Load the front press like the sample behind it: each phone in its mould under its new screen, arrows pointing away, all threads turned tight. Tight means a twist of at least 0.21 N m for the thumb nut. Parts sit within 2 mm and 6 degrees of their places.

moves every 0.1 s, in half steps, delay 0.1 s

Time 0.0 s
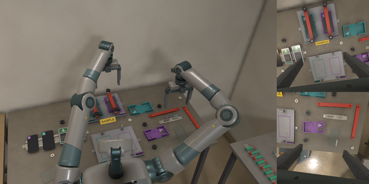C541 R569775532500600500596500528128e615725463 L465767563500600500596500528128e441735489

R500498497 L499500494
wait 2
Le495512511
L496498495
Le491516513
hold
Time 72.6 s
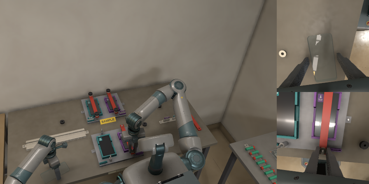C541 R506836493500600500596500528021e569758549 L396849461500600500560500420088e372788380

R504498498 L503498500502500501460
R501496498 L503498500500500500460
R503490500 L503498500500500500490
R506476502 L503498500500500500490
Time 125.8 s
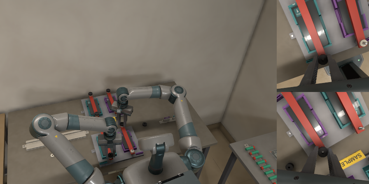C541 R488834544500600500410500544029e573773555 L474834482500600501600500502029e401738450

R503498500498642499500 L501500498499644502500
R503498500498642499500e499472492 L501500498499644502500e479554522
R506498499498642499500 L501500498499644502500
R504498498498642499500 L501500498499644502500e485548521
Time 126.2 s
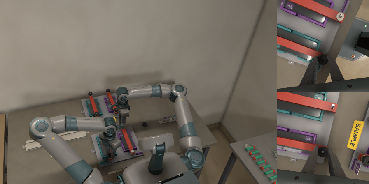C541 R488834544500600500470500596029e573768554 L474834482501600500569500428029e397747454

R504498498498642499500 L501500498499644502500
R504498498498642499500e500470490 L501500498500644500500
R504498498498642499500 L501500498500644500500
R504498498498642499500e498466486 L501500498499644502500e491544523
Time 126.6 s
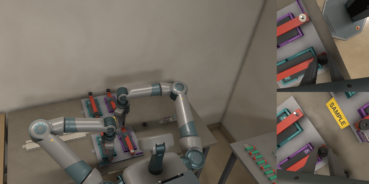C541 R488834545500600501549500587029e573763552 L474834482501600500494500400029e394755457

R504498498497642500500 L501500498500644500500
R504498498499640502500 L501500498500644500500
R502498497500640500500e496466485 L501500498500644500500e495548521
R502500497500642500500 L501500498502646501500
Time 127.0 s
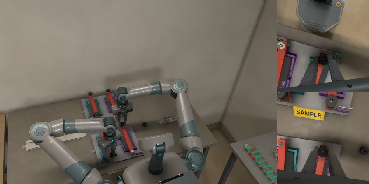C541 R488834545500600500597500525029e573757550 L474834482500600500422500437029e393763460

R502500497500642500500e492460480 L501500498502646501500
R502500497500642500500 L501500498502644501500
R502500497500642500500e492458477 L501500498502644501500e499546519
R502500497500642500500 L501500498502644501500
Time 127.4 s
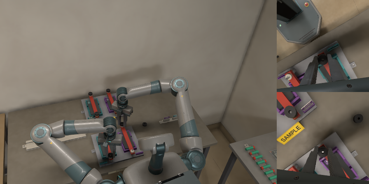C541 R489834545500600500585500447029e572750547 L474834482500600500401500515029e392770464

R502500497500616500500 L501500498500644500500
R501498498500574500500 L501500498500644500500e500548517
L501500498500620500500
L501500498500576500500
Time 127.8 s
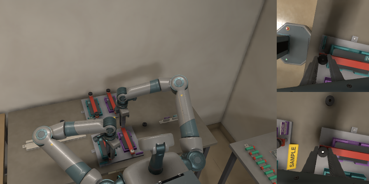C541 R489834544500600500533500405029e571744543 L474834482500600500443500582029e392778467

hold
hold
hold
hold
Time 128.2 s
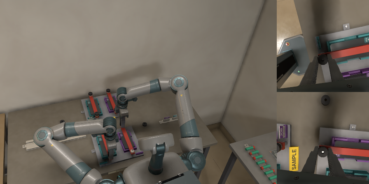C541 R489834544500600500528500404029e571744543 L474834482500600500473500596029e393781468

R501498498500488500511 L501500498500490500511
R501498498500472500500 L501500498500472500500
R501500498500434500500e504522512 L501498498502434501500
R501500498500398500500 L501498498502398501500
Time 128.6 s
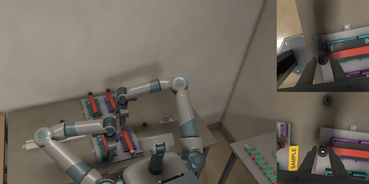C541 R488834544500600500533500406040e571745543 L474834482500600500468500595040e393780468

R502498497500372500500 L501498498500372500500e497460480
R501498498499360502500 L501498498500362500500
R503498500500356500500e505544523 L501498498500358500500
R503500500500356500500 L501498498500356500500
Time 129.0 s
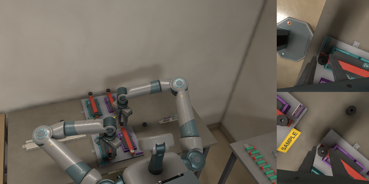C541 R488834544500600500583500445040e572750547 L474834482500600500418500557040e392774465

R501498498500356500500 L501498498502356501500e499456480
R501498498500356500500 L501498498502356501500
R501498498500356500500e501538516 L503498500502356501500
R501498498500354500500 L503498500500356500500
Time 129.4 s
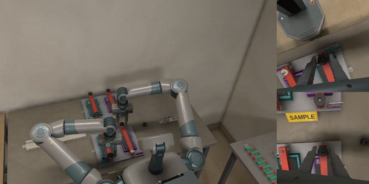C541 R489834544500600500597500524040e573757550 L474834482500600499402499478040e393767462

R501500498500354500500 L501498498501356498500e502460477
R501500498500354500500 L501498498501356498500
R501500498500356500500e499534512 L501498498500356500500e508454479
R501498498500356500500 L501498498500356500500
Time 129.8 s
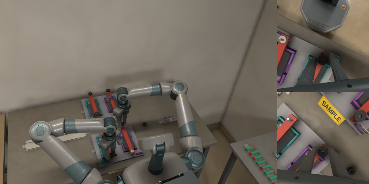C541 R489834544500600500548500588040e573764552 L474834482500600500450500414040e393760459

R503498500500356500500 L501498498500356500500
R503498500500356500500e499530509 L501498498500356500500e514454480
R503498500500356500500 L501498498500356500500
R501498498500356500500 L503498500500356500500
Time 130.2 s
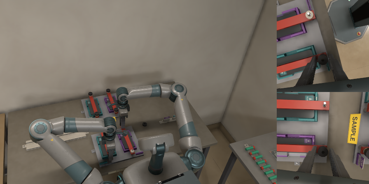C541 R489834544500600500468500595040e573769554 L474834482501600500529500404040e395752455

R501498498500354500500e497528508 L501498498500356500500e520454482
R501498498500354503500 L501498498500356500500
R501498498499356502500 L501498498500356500500
R501498498500356500500e497526505 L503498500500356500500e525450481
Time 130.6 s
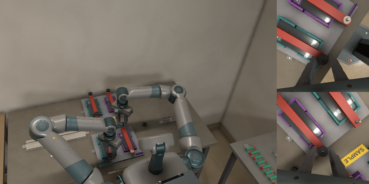C541 R489834545500600500408500540040e572773555 L474834482500600500590500457040e398744452

R501500498500356500500 L503498500500358500500
R501500498502354501500 L501498498500356500500
R501498498500354500500e497524505 L501498498500356500500e535446478
R501498498500362500500 L501498498500356500500
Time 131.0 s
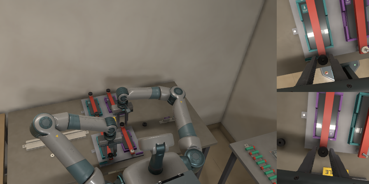C541 R489834544500600500408500460040e572778556 L474834482500600500593500537040e403735449

R501498498500402500500 L501498498500356500500
R501498498500446500500 L501498498500356500500e548442477
L501498498500356500500
L501496498502364501500
